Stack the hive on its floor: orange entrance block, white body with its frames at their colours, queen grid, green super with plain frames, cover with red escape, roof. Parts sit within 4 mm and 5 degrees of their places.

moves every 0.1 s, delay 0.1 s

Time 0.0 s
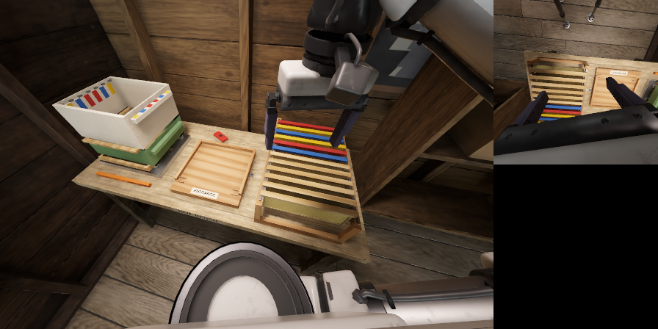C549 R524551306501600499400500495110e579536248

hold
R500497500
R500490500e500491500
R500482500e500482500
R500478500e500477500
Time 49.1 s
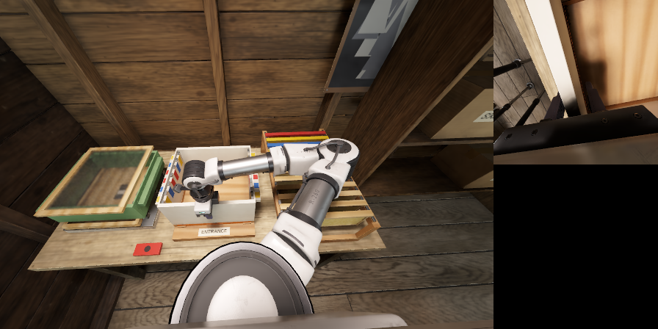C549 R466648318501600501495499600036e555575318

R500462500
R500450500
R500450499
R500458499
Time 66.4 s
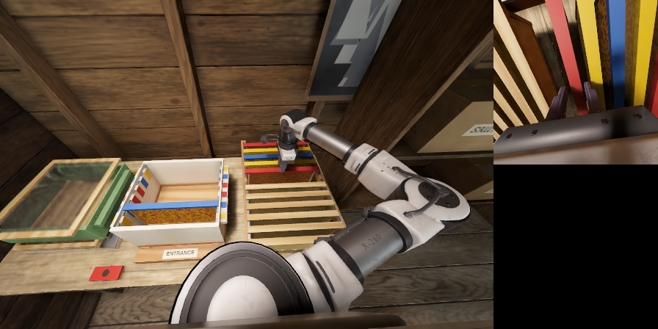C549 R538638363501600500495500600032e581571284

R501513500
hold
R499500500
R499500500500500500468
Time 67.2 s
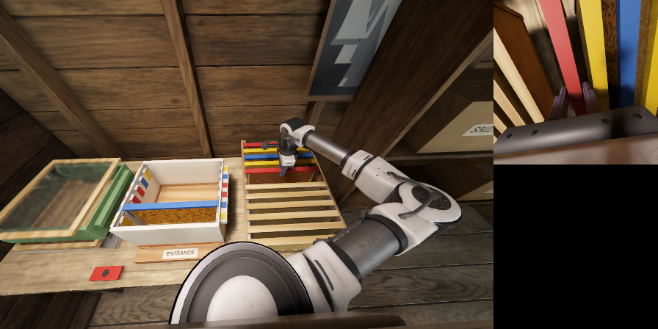C549 R539644363501600500495500600022e581574284

hold
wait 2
R500486500
R500471500
R500456500e500480497
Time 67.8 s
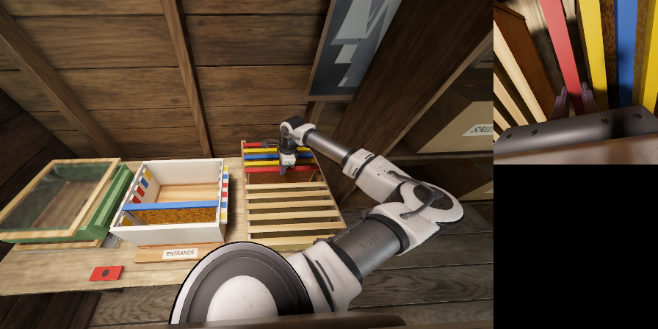C549 R539641363501600500495500600021e581573283

R500447499e499479498
R500442500e497474499
R500442500
R500443500
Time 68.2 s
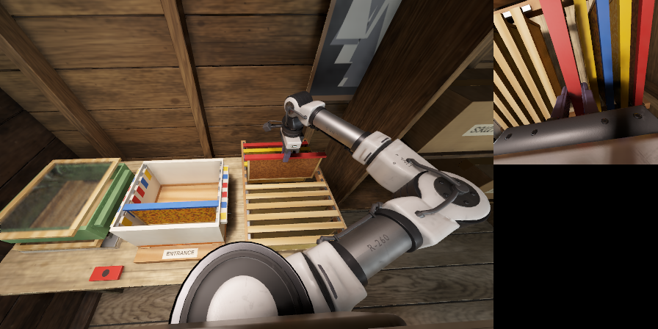C549 R539619363501600500495500600021e580564283

R499443500
R494445498
R486448495
R476455492
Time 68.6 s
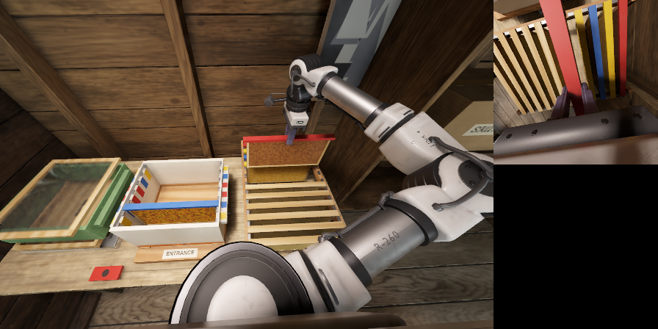C549 R537596363501600500496500600021e578552282

R466465489
R457478485
R451489483
R448498482
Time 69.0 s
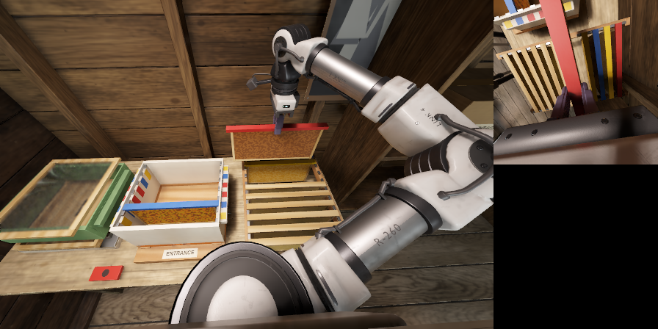C549 R522583358501600500496500600021e574544285

R447503482
R447506481
R447506481
R447505481e483504528
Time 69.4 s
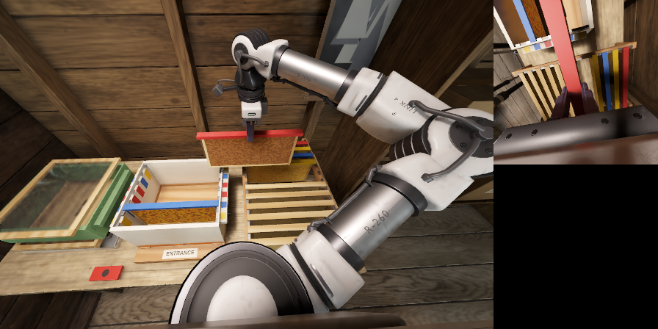C549 R500585350501600500496500600021e568540291

R447505482e479506532
R447506483
R448505482e472501530
R448505481e469508534
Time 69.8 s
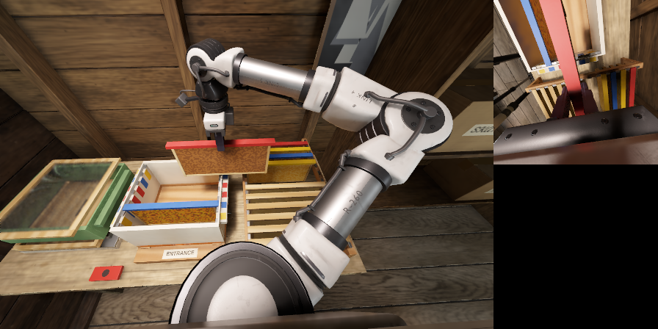C549 R478588343501600500496500600021e560540302

R447505481
R447505482e461497528
R447505482e458505530
R447505482e455508529
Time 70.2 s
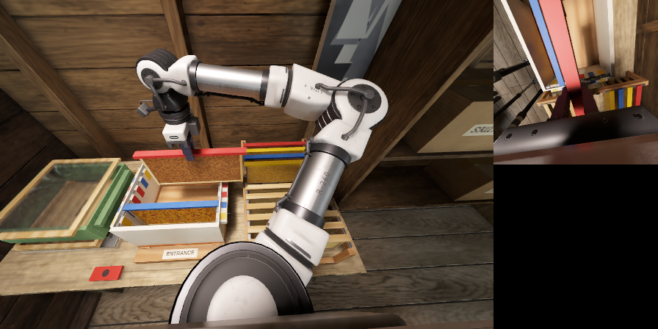C549 R456590335501600501496499600021e546541315

R449505483e455502523
R458504486
R470503489
R484501494
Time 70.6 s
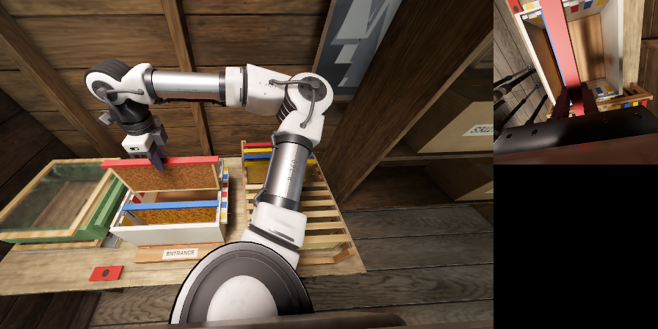C549 R436592329501600501496499600021e528542325

R495500498500501500500
R500499500
hold
hold
hold
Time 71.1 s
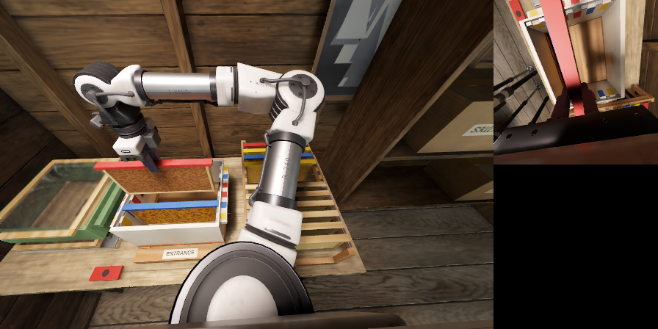C549 R434593328501600501497499600021e524541326

R501499500
hold
R501499500
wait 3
R500513500
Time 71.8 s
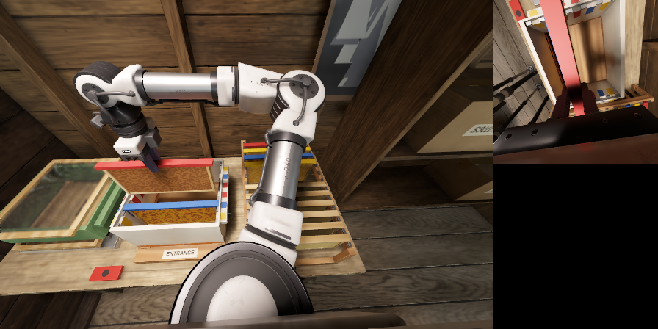C549 R434593328501600501497499600021e524541326

R500529500
R499544500
R499551500
R500556499
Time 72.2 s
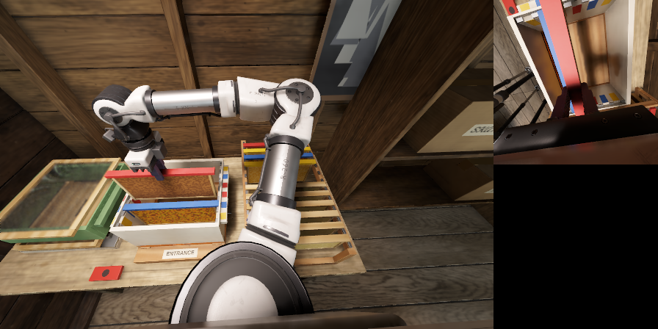C549 R434606328501600501497499600021e524545328

R500554499
R500545499
R500532499500499501500
R500517499
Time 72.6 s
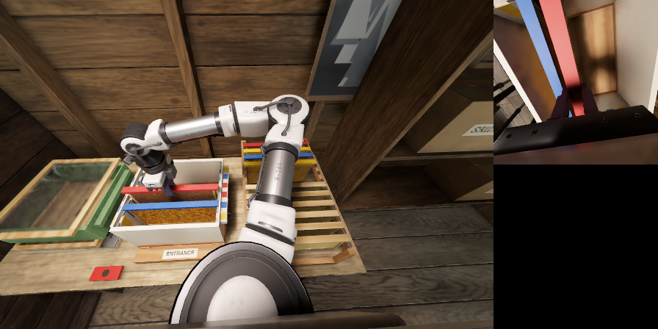C549 R434627328501600501496499600021e523555331

R500505500500500500500
hold
hold
hold
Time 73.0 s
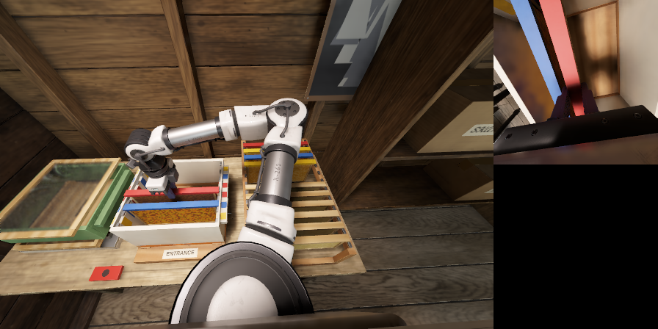C549 R434630328501600501496499600021e523557332

R500501501
R500506501
R500511500
R500513499
R500512500
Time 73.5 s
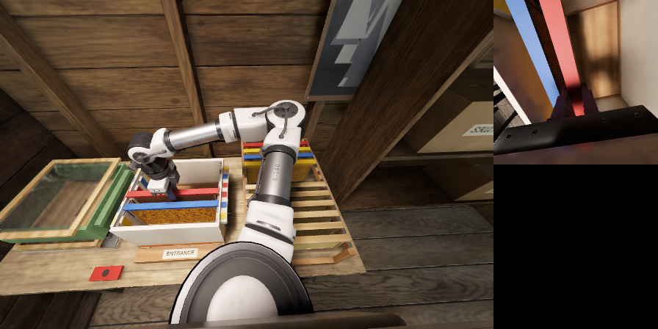C549 R434633328501600501496499600021e523559332

R500507500
hold
hold
R500500500500500500511
hold
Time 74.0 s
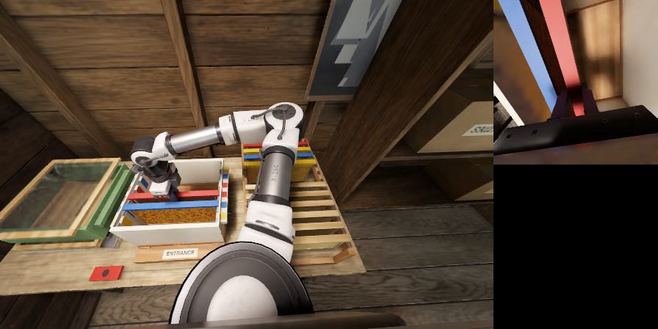C549 R434636328501600501496499600021e522560333

hold
hold
R500497500
R500486500
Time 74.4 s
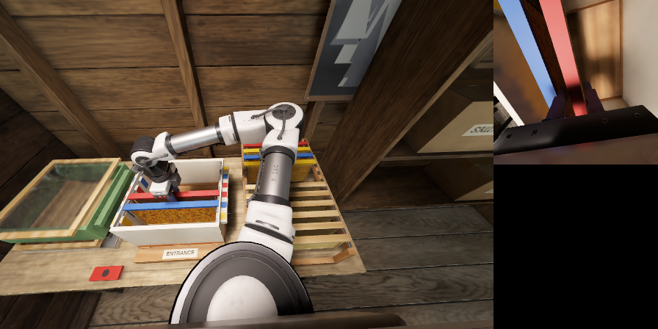C549 R434636328501600501496499600032e522560333

R501473501
R506464503
R512463507
R523472513
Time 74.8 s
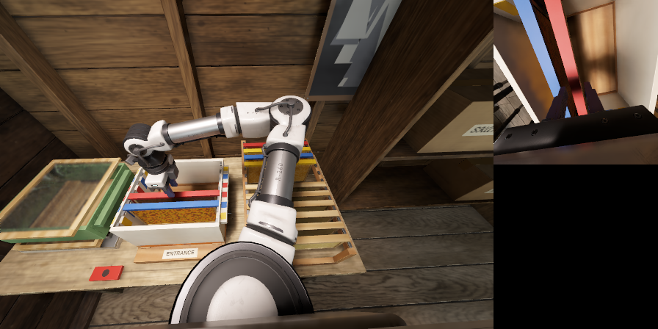C549 R435624329501600501496499600032e524556331

R533485519
R542497525
R547504528
R549507529
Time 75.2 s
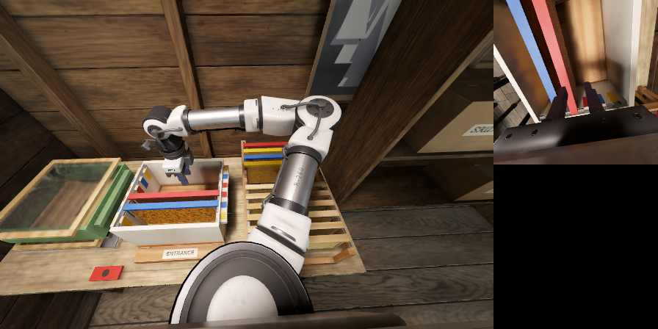C549 R450619337501600501496499600032e537553325

R549508529
R549508529
R549508529
R549507529
